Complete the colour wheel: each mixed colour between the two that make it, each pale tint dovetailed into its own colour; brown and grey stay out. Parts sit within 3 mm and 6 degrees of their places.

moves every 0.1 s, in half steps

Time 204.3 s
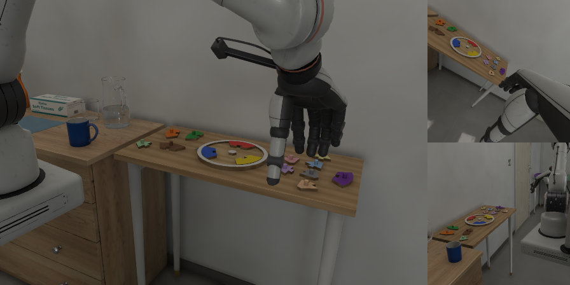C520 R538560396501600500553500585136t521485675i530648677m506649678r482650673l460647646e431463398

R498498500
Ri499500500m500498500
Ri497500500m500473498r500485502l500497502
Ri494500500m501437479r501441491l502469509
Ri493500499m502422446r502416458l509424494
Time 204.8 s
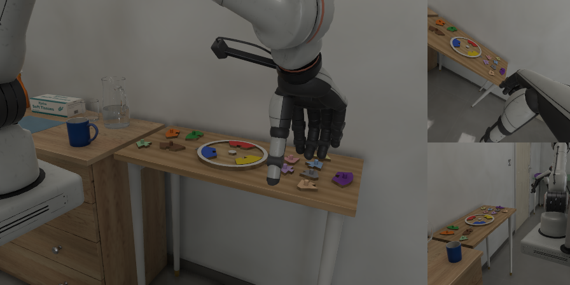C520 R538560396501600500553500585128t521485675i527648677m506619674r482628674l460639650e431463397

Rm503443439r503428424l511413455
Rm502476455r501466433l506444432
Rm501495482r501493464l502483451
Rm500498491r501500491l501500480
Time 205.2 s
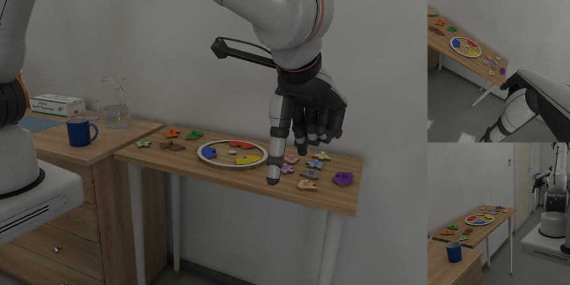C520 R538560396501600500553500585097t521484675i522643678m509562612r485557597l469554592e431463397

Rm500500494r501500497l501502494
Rm500500495 B501496500
Rl500501496 B504485500
B508470500
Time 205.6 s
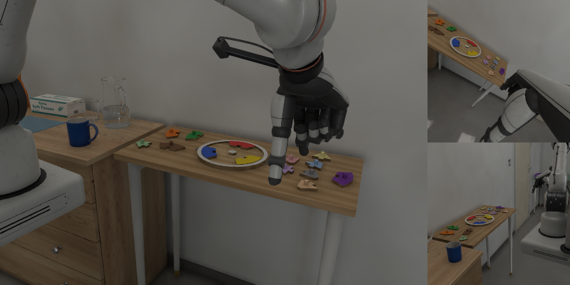C520 R540560395501600500553500585097t521484675i522643678m508562606r486557594l470556586e434463397

R504502500 B511457500
B513449500
B514444500
B515443500
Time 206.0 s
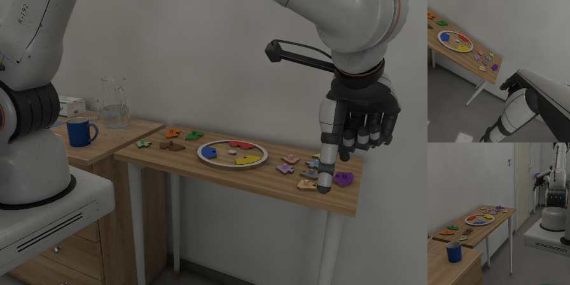C520 R561560389501600500553500585097t521484675i522643678m508562606r486557594l470555585e454463390

B514447500
B511456500
B508468500
B505482500
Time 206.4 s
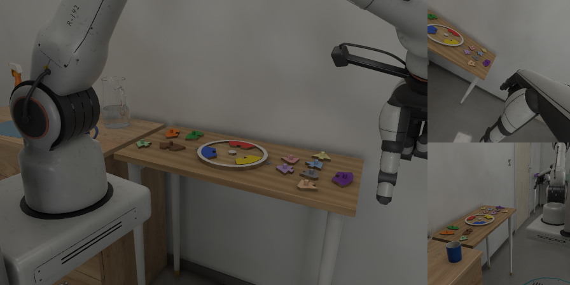C520 R580560382500600500553500585097t521484675i522643678m508562606r486557594l470555585e473463384

hold
hold
hold
hold
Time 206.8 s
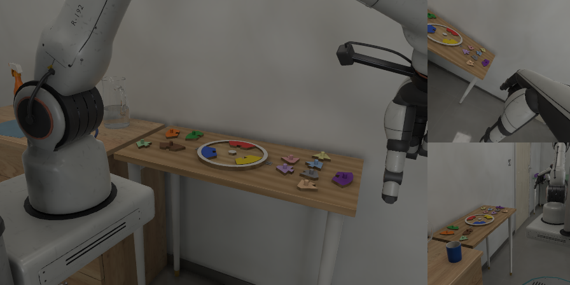C520 R581560383501600500553500585097t521484675i522643678m508562606r486557594l470555585e475463384

hold
hold
hold
R498498508500504500500t500502501i499500500
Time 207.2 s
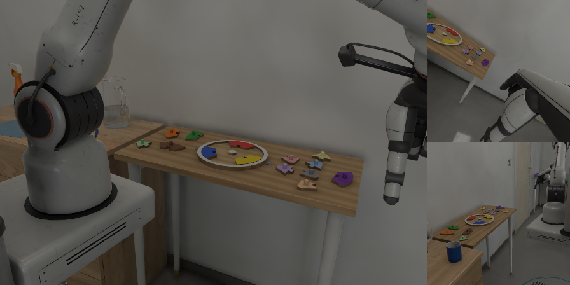C520 R581560382501600500554500584097t521484675i522643678m508562606r486557594l470555585e475464384

R501498518500508500500t500507501i499494500
R506498540500518500500t500511501i500490500
R511500564500530500500t500514501i500489500
R514500585498542498500i500490500
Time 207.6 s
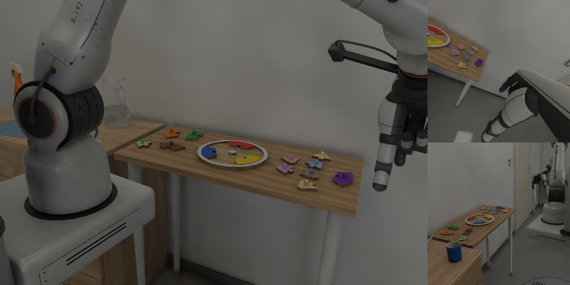C520 R584560392500600500568500574078t522498679i521632678m508562606r486557594l470555585e472461387

R516498597498548498500i500489500
R516496597500548498500t500503498i500490500
R516498589500544498500t500508499i500490499
R513498579498540498500t500511500i500489498
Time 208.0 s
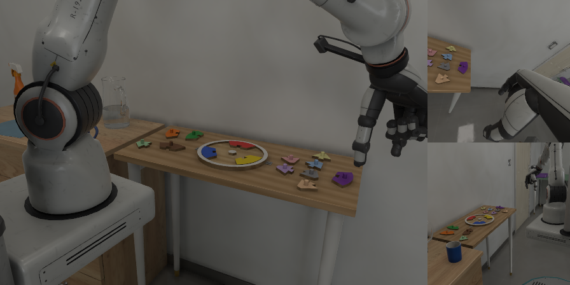C520 R588560412499600500589501546063t522506677i521618678m508562606r486557594l470555585e466458396

R511498576498536496500t500512500i500488491
R511500570500534496500t500512500i501487483
R509506564500530498500t500510497i502488481
R509514558500528498500t500510493i502490488
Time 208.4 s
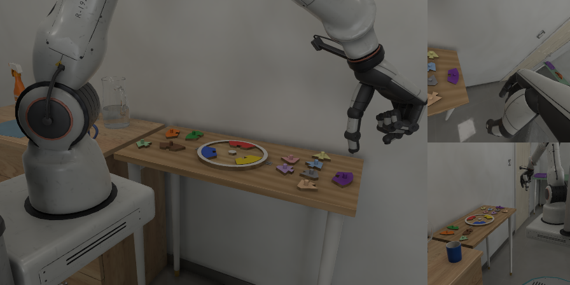C520 R591562426499600500597501523040t522520675i523601659m508562606r486557594l470555585e465457402

R510520556500528498500t500510485i502490495
R511526558500528498500t501510481i501491499
R509530558498528498500t502510485i501494499
R509532560498530498500t502510492i501495500
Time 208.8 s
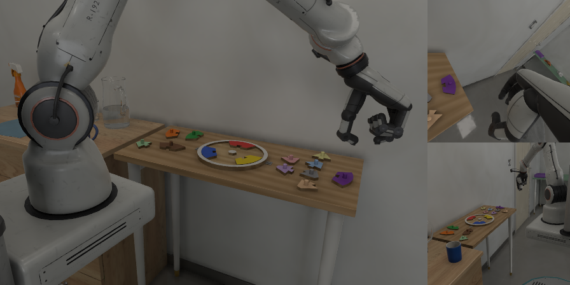C520 R593568438499600499600501502022t524533656i525592656m509562605r486557594l470555585e469460408

R511532562500532498500t501509498i500497500
R513532568500534498500t501507499
R515532579500540498500t500505500
R518532593500546498500t500502500
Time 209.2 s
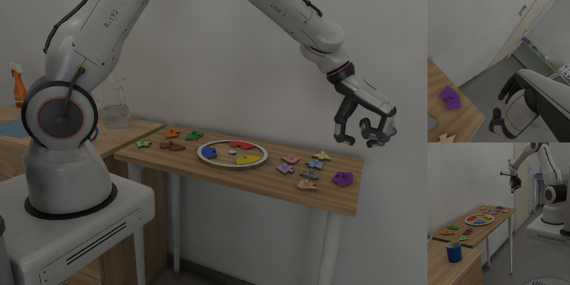C520 R597575454500600500597500474013t524542655i525590657m509562605r486557594l470555585e477466418

R518528601498550498500t500502500
R518524601498552500500t500499499i500498499
R518518593500548500500t500503499i501495498m500500497r500501497l501501498
R516514583500542498500t500499500i500499500m501500500r500501500l501500500
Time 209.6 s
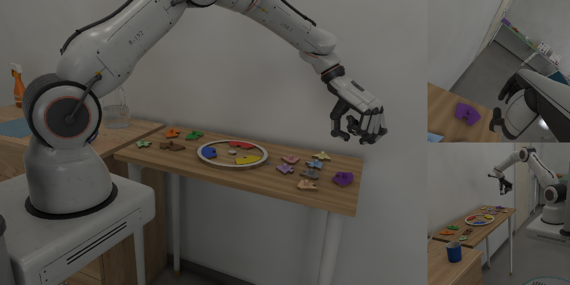C520 R602580475500600500581500441010t524543654i525587656m509562604r486557592l470556584e488482435

R511510568500534498500t500503499i500497499m500500499r500501499l501500499
R506508552500526500500t500501501i499502501m500500502r500500502l500500501
R503506530500516500500r500500501
R501502514t500500501
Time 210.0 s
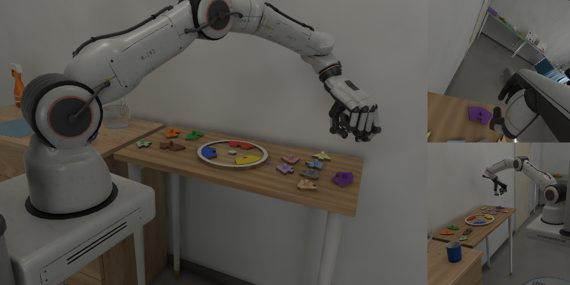C520 R604582485500600499569499428010t524544655i525589657m509562605r486557594l470556585e494498445

hold
hold
hold
hold
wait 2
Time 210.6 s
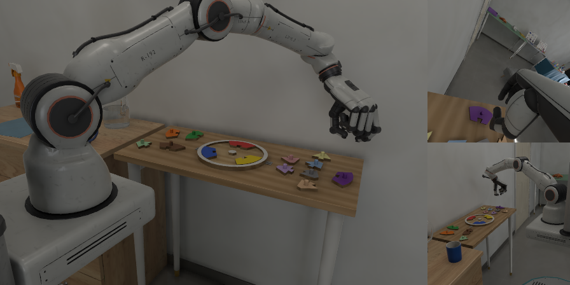C520 R604582485500600500570500428010t524544655i525589657m509562605r486557594l470556585e495498446

R496496496
hold
hold
hold
hold
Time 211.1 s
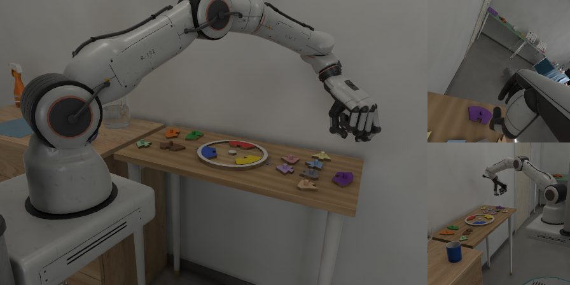C520 R603582485500600500570500428010t524544655i525589657m509562605r486557594l470556585e494498445

R498506500e502514502
R498520500e502528502
R498538498e502542502
R498548498e502548502
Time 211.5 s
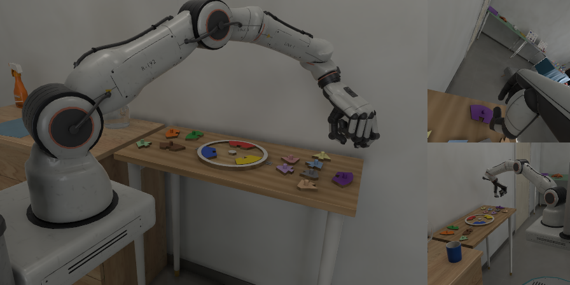C520 R604588485500600500570500428010t524544655i525589657m509562605r486557594l470556585e494503445

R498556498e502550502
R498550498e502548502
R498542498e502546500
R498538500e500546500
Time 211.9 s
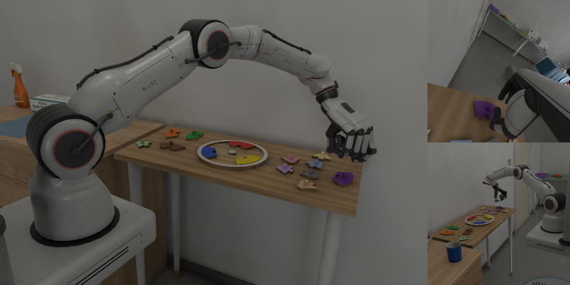C520 R603599485500600500570500428010t524544655i525589657m509562605r486557594l470556585e495513445

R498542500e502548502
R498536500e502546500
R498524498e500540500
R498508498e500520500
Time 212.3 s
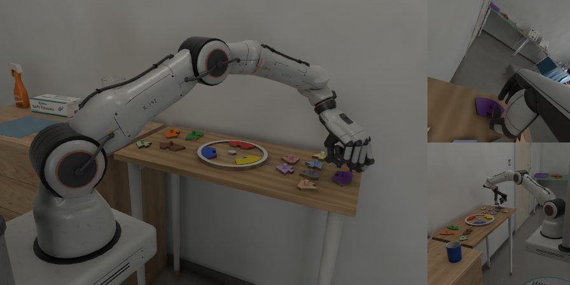C520 R603606485500600500570500428010t524544655i525589657m509562605r486557594l470556585e494522445

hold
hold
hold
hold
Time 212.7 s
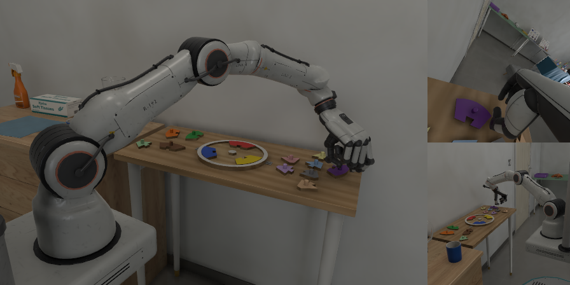C520 R603606485500600500570500428010t524544655i525589657m509562605r486557594l470556585e494522445

hold
R500496510500494500500
R501494524500488500500
R504494538500480500500
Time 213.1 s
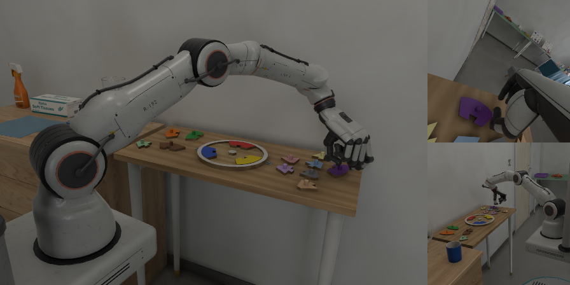C520 R604606489500600500574500433010t524544655i525589657m509562605r486557594l470556585e494523446

R506494546502476500500
R504498548502476500500
R504506544502476500500
R503510530502484500500
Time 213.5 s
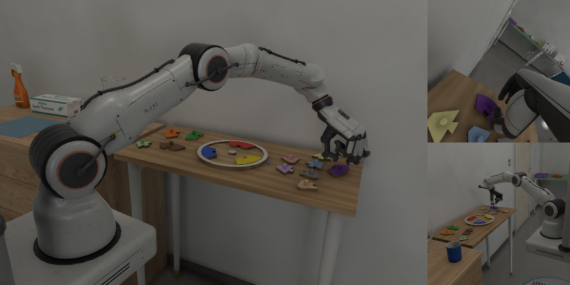C520 R605606498499600500585500447010t524544655i525589657m509562605r486557594l470556585e494526448

R501508512
R498504502
R498502498500498500500
hold
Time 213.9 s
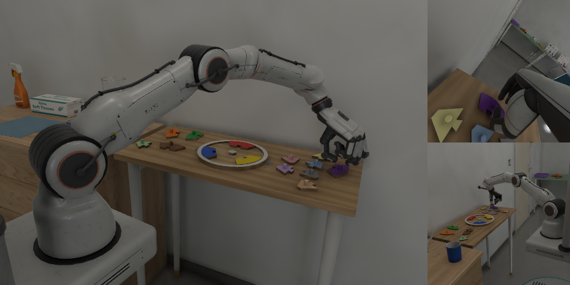C520 R606608499499600500586501448010t524544655i525589657m509562605r486557594l470556585e494527449

hold
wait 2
R500504502
R502510504
R500516502502500500500
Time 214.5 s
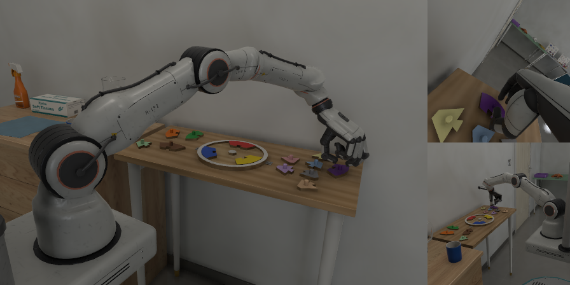C520 R606609500499600500586501448010t524544655i525589657m509562605r486557594l470556585e495528449

R500518500t500503500i500497500
R500514498t500505500i501495500
R498508500t500505500i501495500
Ri501495500
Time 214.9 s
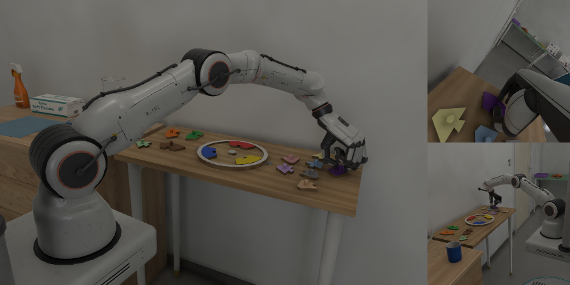C520 R606612500499600501586501448004t524549655i526585657m509562605r486557594l470556585e495529449

Rt500502500i500495500
Rt500502500i500495500
Rt500503500i500498500
Rt500500499i500498498
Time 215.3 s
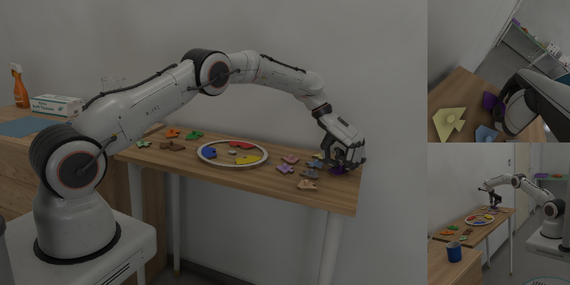C520 R606612500499600501586501448000t524550655i526581658m509561605r486557594l470556585e495529449

R498498498t501503498i501496497m500500497r500500497l501500497
Rt501506497i502493496m500499495r500500496
Rt501506497i501493497r500500496l501501496
Rt501507497i501493497m500500495r500500496l501501496
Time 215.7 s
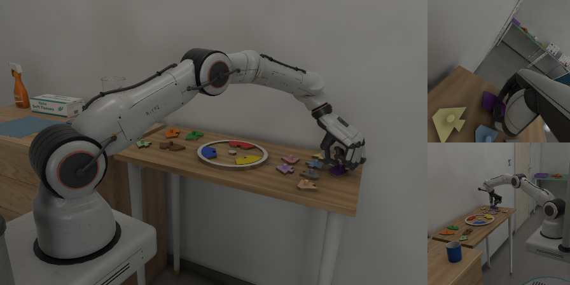C520 R606612500499600501586501448000t525551654i526580656m509561601r486557590l470556582e495529449

R498490498m500500495r500500496
R498482498r500501496l501501497
R498472500m500500496r500501496l500501497
R496466502500498500500m500500496r500501496l500501497
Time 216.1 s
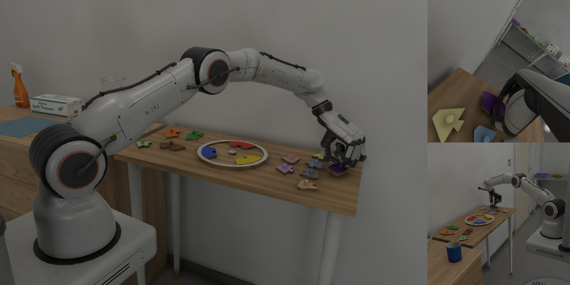C520 R606609500499600501586501448000t525551654i526580656m509561596r486558586l470558577e495528449

R482462507500488500500
R467464513500474500500m500501496r499501496l500501497
R447470522500458500500
R431480529500446500500
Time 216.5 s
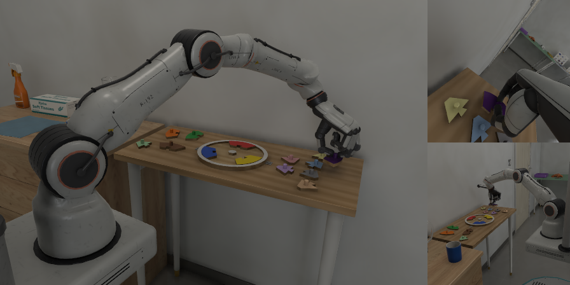C520 R600603503499600500594501465000t525551654i526580656m509562591r486559581l469559574e489516446

R419488536502436500500m500502498r500502498l500501498
R410494542502428500500
R408496542502426500500
R412498540502428502500
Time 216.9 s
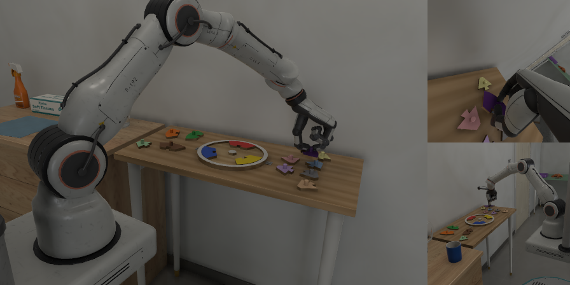C520 R582601512500600499599500516000t525551654i526580656m509564589r486560579l469560572e477499439

R421498535504436502500
R431498531504444502500
R437496529502450502500
R443496526502452502500
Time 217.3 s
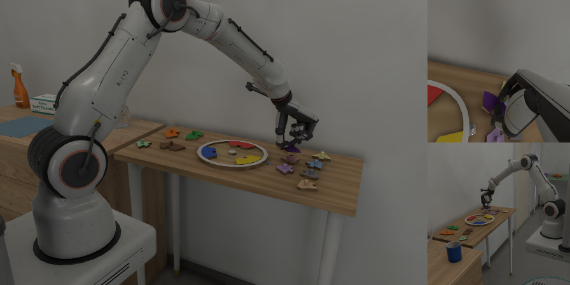C520 R567601520501600499583500556000t525551654i526580656m509564589r486560579l469560572e471493435

R447498524504456504500
R447498524504456504500
R443498526502454504500
R441498527502452504500
